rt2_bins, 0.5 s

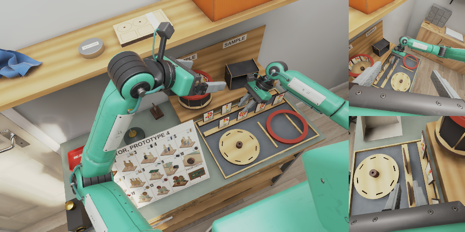R 586 -219 127, -3 61 -79, 100 5 0, 26. L 471 24 555, 20 -81 -56, -95 -30 9, 110. Base. Camera 112 181 958, 56 -10 -82, -35 -93 -13

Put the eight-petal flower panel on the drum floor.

0 129 125 99 125 129 125 195 128 128 128 128 128 128 0 128 128 128
